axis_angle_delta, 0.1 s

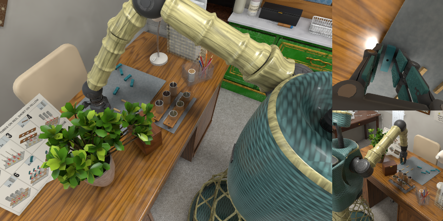R 818 -146 34, 0 0 -100, 5 -100 0, 30. Base. Camera 296 335 942, 21 -56 -80, -95 -32 -3

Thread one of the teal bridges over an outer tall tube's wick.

position: -0.1 0.0 -0.2; rotation: -0.16 -0.98 0.08 0.1
base: 0.0 0.0 0.0
